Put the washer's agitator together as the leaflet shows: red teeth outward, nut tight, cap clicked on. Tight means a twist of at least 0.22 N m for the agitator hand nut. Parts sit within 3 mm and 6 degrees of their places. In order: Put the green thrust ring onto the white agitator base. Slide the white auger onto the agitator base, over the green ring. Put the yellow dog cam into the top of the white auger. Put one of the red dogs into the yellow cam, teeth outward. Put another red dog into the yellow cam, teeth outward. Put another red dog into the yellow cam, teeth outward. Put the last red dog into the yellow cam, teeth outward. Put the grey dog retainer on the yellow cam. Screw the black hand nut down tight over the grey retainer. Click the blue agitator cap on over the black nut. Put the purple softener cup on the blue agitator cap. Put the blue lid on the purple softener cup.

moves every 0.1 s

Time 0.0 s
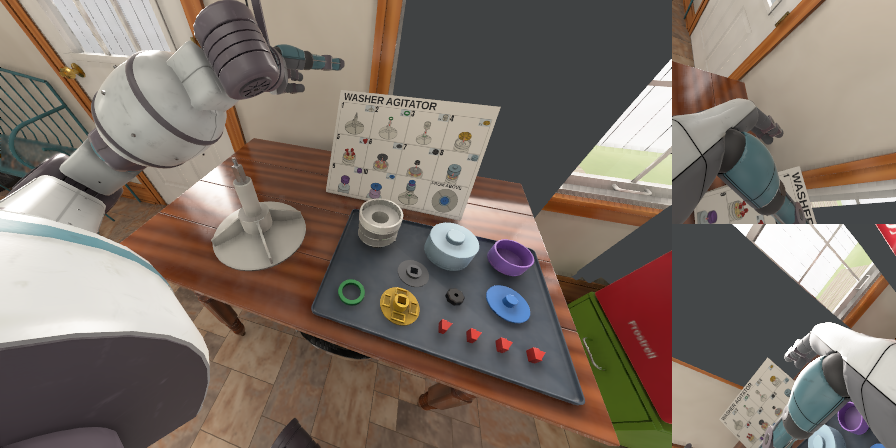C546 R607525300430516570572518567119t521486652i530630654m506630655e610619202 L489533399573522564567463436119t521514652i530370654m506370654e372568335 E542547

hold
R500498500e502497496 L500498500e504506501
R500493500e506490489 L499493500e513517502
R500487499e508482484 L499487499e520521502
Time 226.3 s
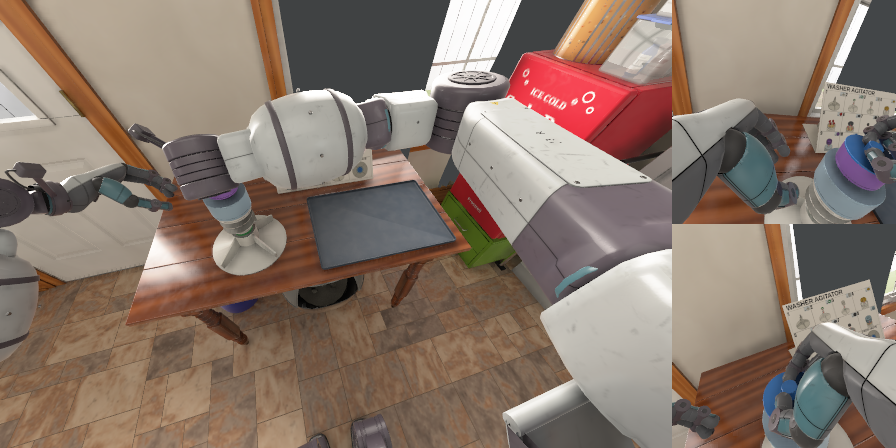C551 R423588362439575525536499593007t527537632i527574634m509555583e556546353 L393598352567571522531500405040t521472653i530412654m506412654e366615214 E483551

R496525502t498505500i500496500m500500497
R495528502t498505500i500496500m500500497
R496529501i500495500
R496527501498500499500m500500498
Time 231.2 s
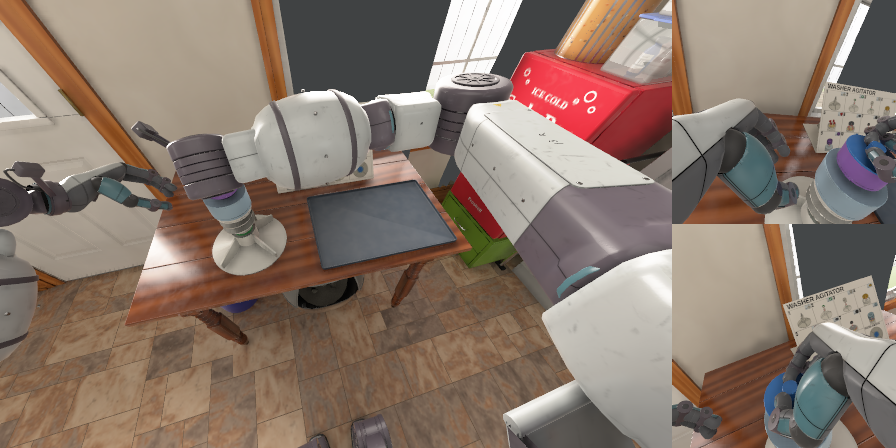C551 R424588361436573524536501593007t527537633i527573633m509556579e558547352 L393598352567571521531500405040t521472653i530412654m506412654e366614214 E483551

R501495500
R500494500t500505499i501496499
R500496500t500503499i500497499
Rt500502499i500498499m500499502
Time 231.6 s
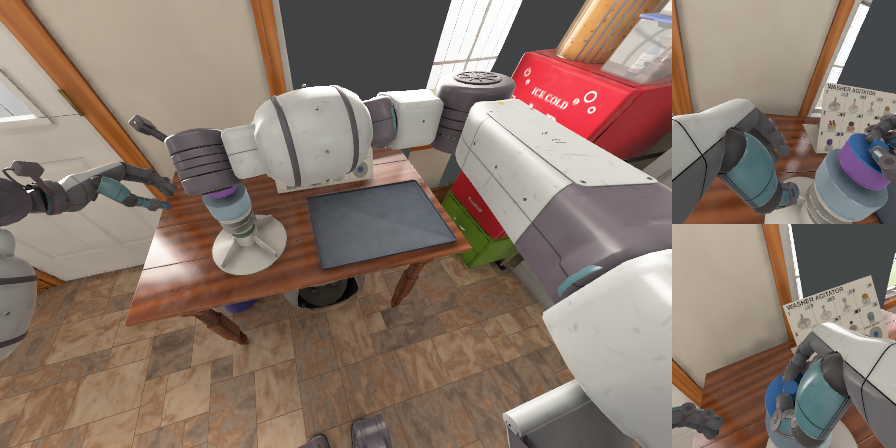C551 R424586361436573523536502593007t524538633i527574635m509556579e559546352 L393598352567571521531500405040t521472653i530412654m506412654e366614214 E483551

Rm500499503
Rt501502500m500499504
hold
R500502500
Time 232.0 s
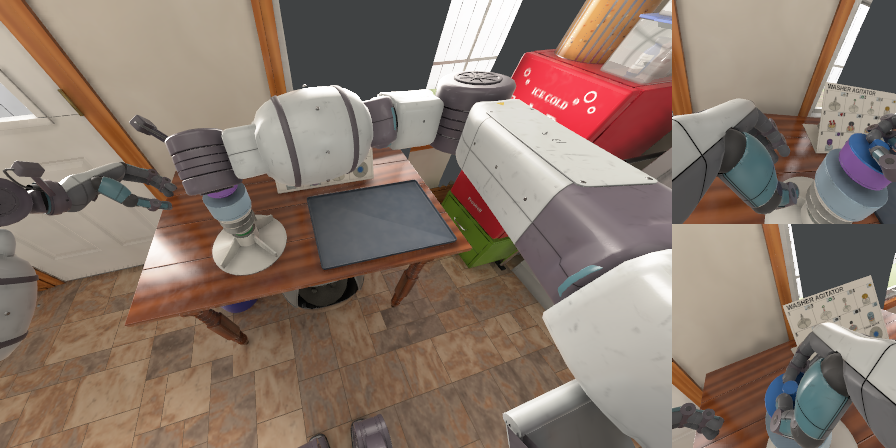C551 R424586361436573523536502593007t525537633i527574635m509555583e559546352 L393598352567571521531500405040t521472653i530412654m506412654e366614213 E483551

R499504500
R499505500
R499504500
hold
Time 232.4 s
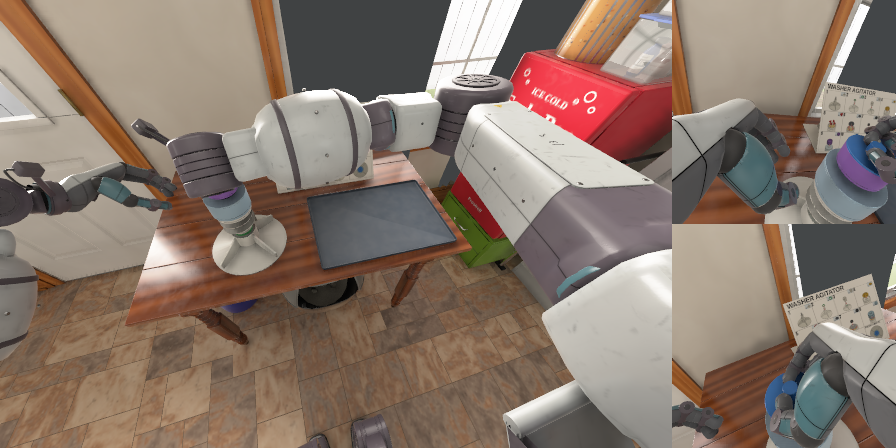C551 R424587361436573523536502593007t525537634i527574635m509555583e559547352 L393598352567571521531500405040t521472653i530412654m506412654e366614213 E483551

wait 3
R500502500
R500503500
hold
Rt501503499i501497499
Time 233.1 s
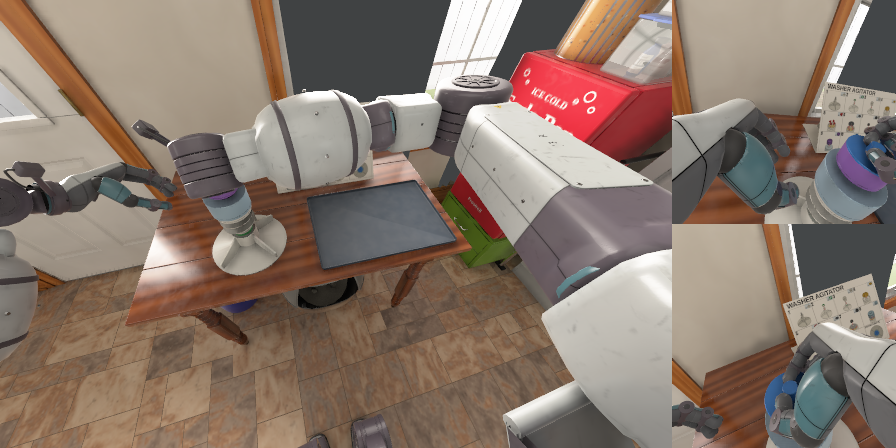C551 R424588361436573523536502593007t525537633i527574635m509555583e559547352 L393598352567571521531500405040t521472653i530412654m506412654e366614214 E483551

Rt501504499i501496499m500500499
Ri501496498m500501497
Rt500502499i500498499m500500499
Rt499500500i499500500m500500501
Rt500499500i500501500
Rt500499500i500502500
Rt500498500
Ri500502500
Rt500494501i499506501m500500501
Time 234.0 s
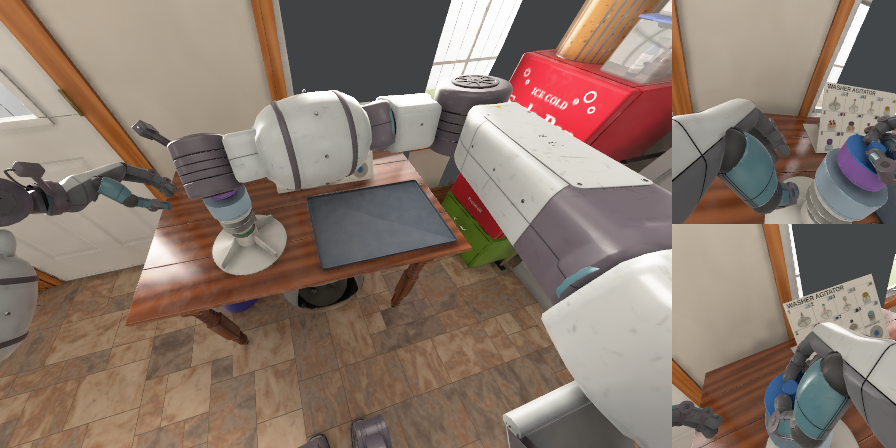C551 R424588361436573523536502593009t526535633i527575634m509555583e559547352 L393598352567571521531500405040t521472653i530412654m506412654e366614214 E483551

Rt499491501i498512501m500500503
Rt498491501i497513501m499500504
Rt498494500i498512501m499500505
Rt498497500i498508501m499500507
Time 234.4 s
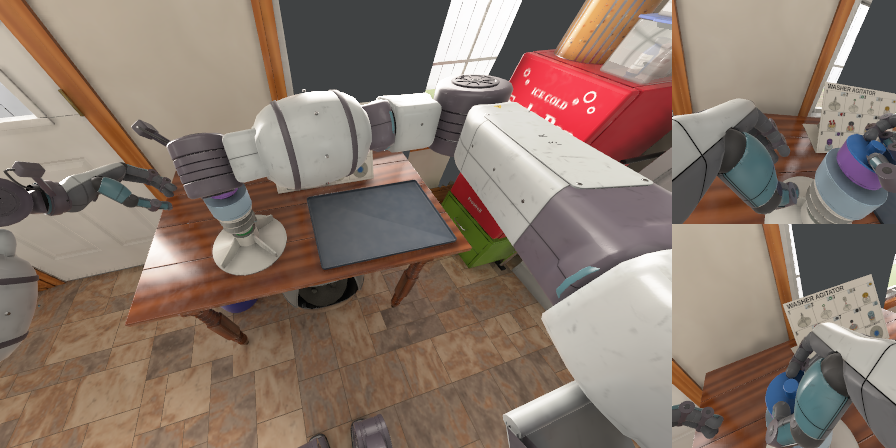C551 R424587361436573523536502593024t525526634i525587634m508555587e559547352 L393598352567571521531500405040t521472653i530412654m506412654e366614214 E483551

Rt499503500i500501501m500500506
Rt499503499i500498500m500500503
Rt500505499i501495500m500500498
Rt500505498i500495499m500499496
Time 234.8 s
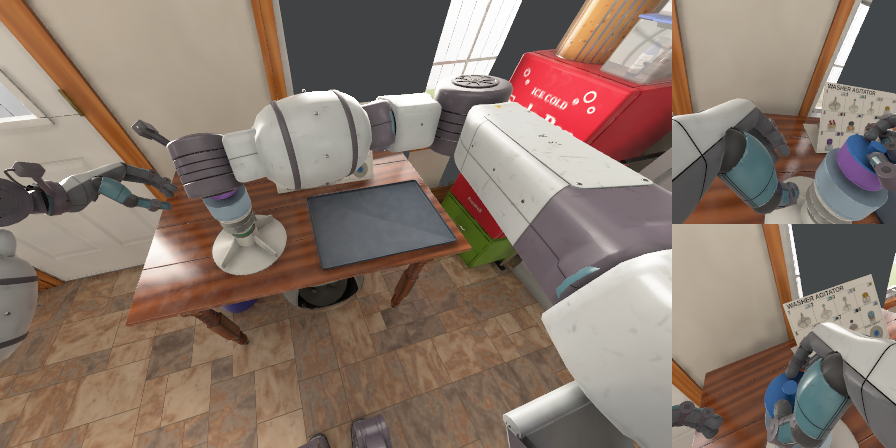C551 R424588361436573523536502593020t524530633i526585634m508555591e559547352 L393598352567571521531500405040t521472653i530412654m506412654e366615214 E483551

Rm500500496
Rt500504500i500497500m500500496
Rt500503500i500497500m500500496
R501498499t499498501i499504502m500500505
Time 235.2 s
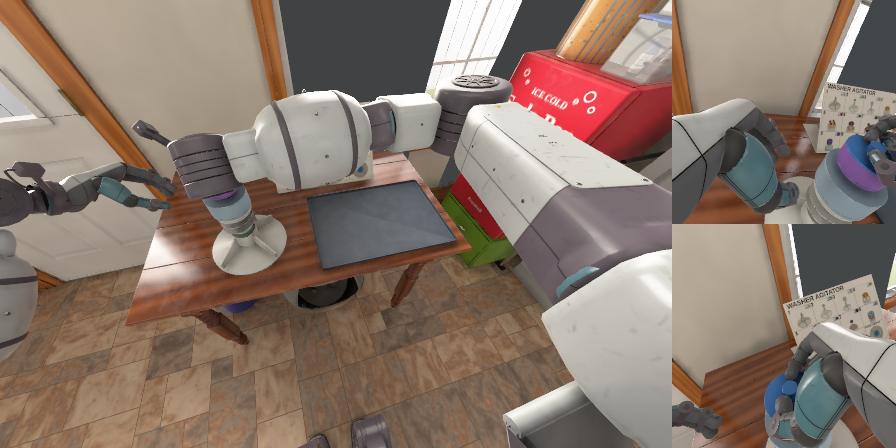C551 R424588361436573523536502593013t525534632i526581633m508554586e559547352 L393598352567571521531500405040t521472653i530412654m506412654e366614214 E483551

R504491498t499496502i499505503e503494500
R507483498t500496501e507487501
R509477497i500501500
R509478496
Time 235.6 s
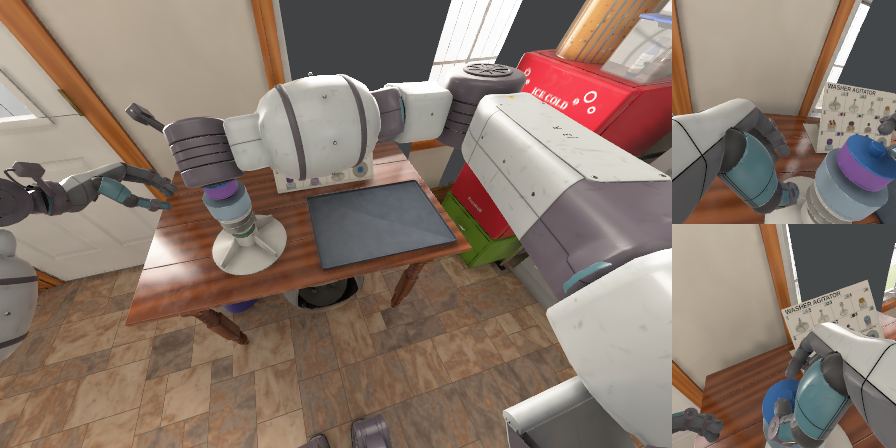C551 R427580360436573523536502593020t524530633i525586636m508554592e561543352 L393598352567571521531500405040t521472653i530412654m506412654e366614213 E483551

R507482497
R504490499
R501496500
hold
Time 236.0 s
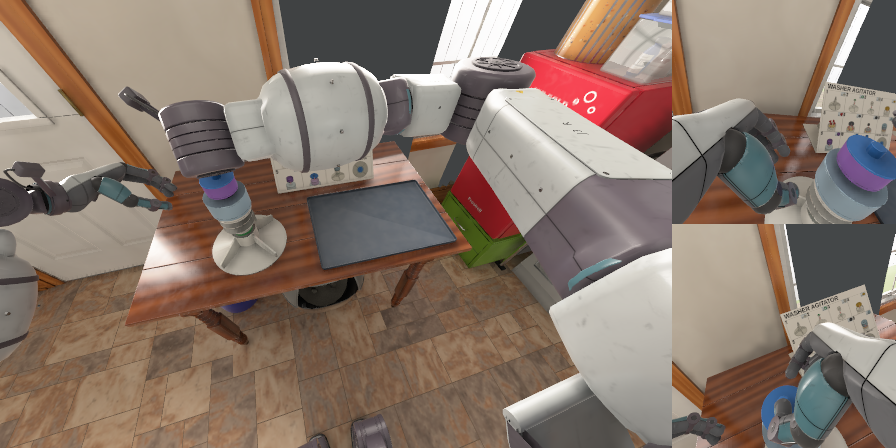C551 R429576359436573523536502593020t524530633i525586635m508554592e563541352 L393598352567571521531500405040t521472653i530412654m506412654e366614213 E483551

hold
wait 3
R500499500
hold
hold
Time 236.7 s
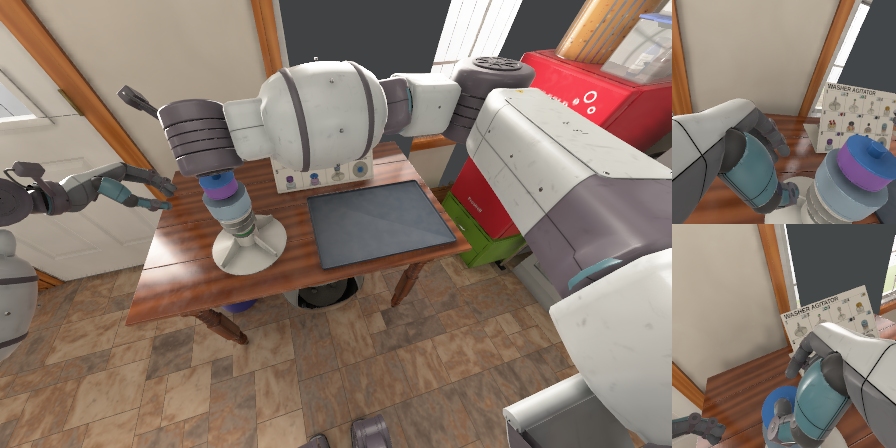C551 R429576359436573523536502593020t524530633i525586635m508554592e563541352 L393598352567571521531500405040t521472653i530412654m506412654e366614213 E483551

hold
R505492499t500496500i500504500e505492500
R511483497t500493501i499507501e511488500
R514478495t496490507i498510506e512487499
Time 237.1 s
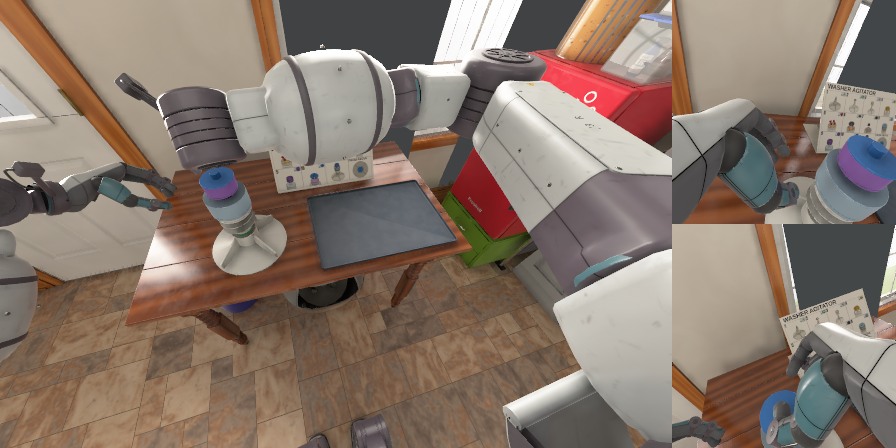C551 R432571358436573523536502593027t524525634i525591636m508554592e565538352 L393599352567571521531500405040t521472653i530412654m506412654e366614213 E483551

R514479494t495490513i497510512e512488499
R512479496t497490515i497507514e511488499
R510484496t500493512i499502510e508491499
R506490498i499503505
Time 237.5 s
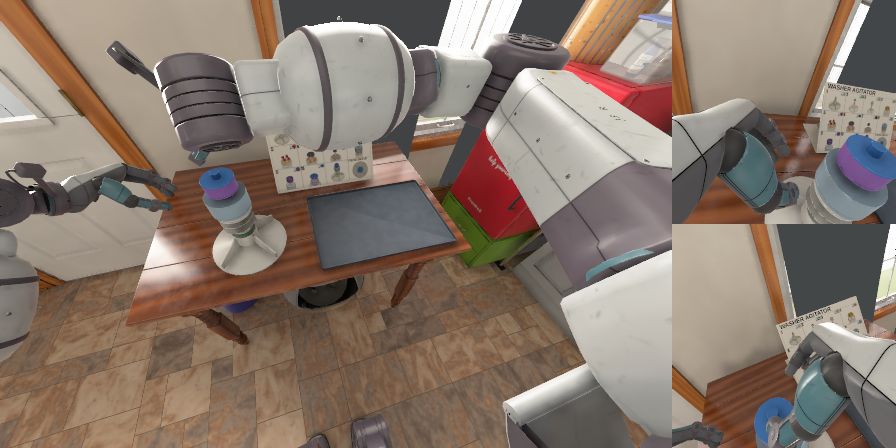C551 R436564356436573523536502593044t521513651i522600652m508554592e569534352 L393599352567571521531500405040t521472653i530412654m506412654e366615213 E483551

hold
Ri500502501
hold
hold
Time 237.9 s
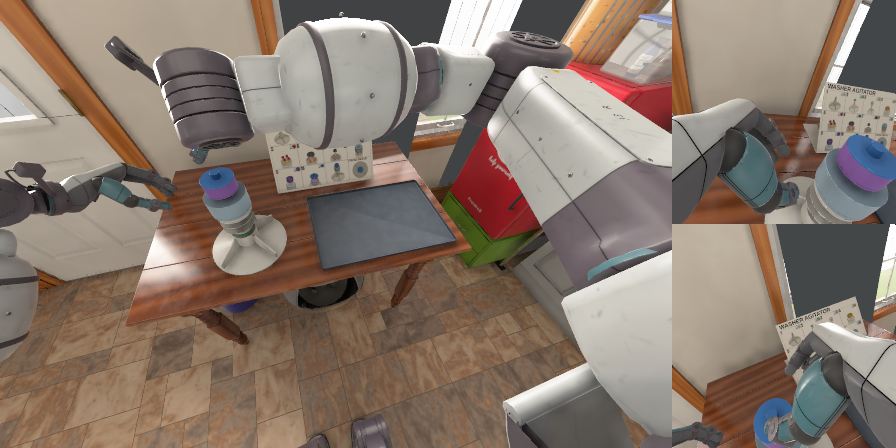C551 R437563356436573523536502593045t521513652i521603653m508554592e570534351 L393599352567571521531500405040t521472653i530412654m506412654e366615213 E483551

hold
Rt500499500
hold
hold
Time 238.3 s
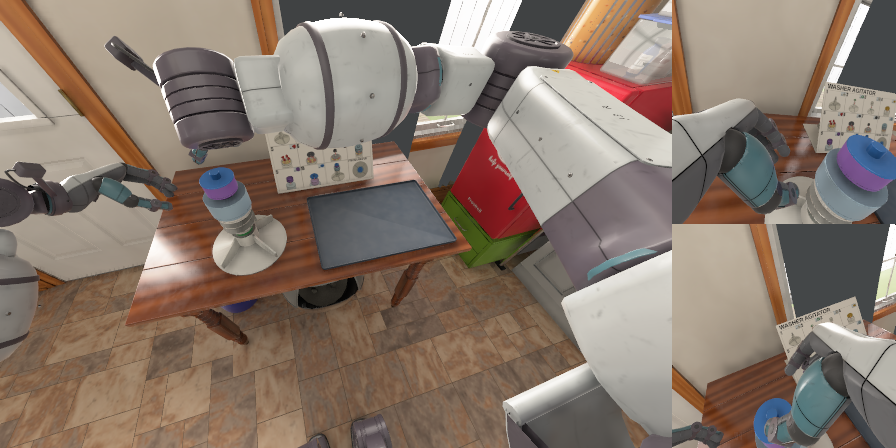C551 R437563356436573523536502593046t521512652i522603653m508554592e570534351 L393599352567571521531500405040t521472653i530412654m506412654e366615213 E483551

hold
hold
hold
hold
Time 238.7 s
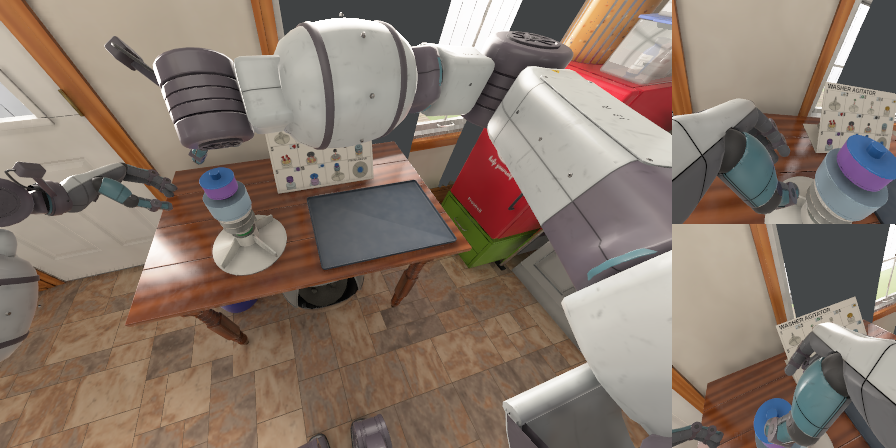C551 R437563356436573523536502593046t521512652i522603653m508554592e570534351 L393599352567571521531500405040t521472653i530412654m506412654e366615213 E483551

done
